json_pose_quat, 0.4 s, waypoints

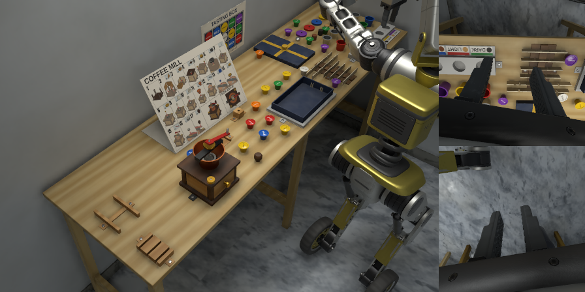R 299 -140 183, 0 0 -100, 97 24 0, 24. L 380 380 264, 0 0 -100, -100 0 0, 48. Base. Camera -1181 -459 1140, 45 56 -70, 78 -63 0
{"right": {"position": [0.299, -0.140, 0.183], "rotation": [0.000, 0.617, 0.787, 0.001], "gripper": 0.024}, "left": {"position": [0.380, 0.380, 0.264], "rotation": [0.002, 0.707, -0.707, 0.002], "gripper": 0.048}, "base": [0.000, 0.000, 0.000]}

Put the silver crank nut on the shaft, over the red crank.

{"right": {"position": [0.300, -0.139, 0.183], "rotation": [0.001, 0.617, 0.787, -0.001]}, "left": {"position": [0.380, 0.381, 0.263]}, "base": [0.030, 0.001, 0.097]}
